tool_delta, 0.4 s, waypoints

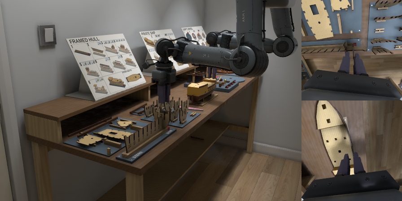R 340 334 1614, 0 100 -1, 86 0 -51, 16. L 52 332 1142, 0 100 0, 71 0 70, 16. Base. Camera 1277, 0 28 96, 100 1 0

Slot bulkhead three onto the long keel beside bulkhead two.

R500500500 L546530510500500550500 B500500500
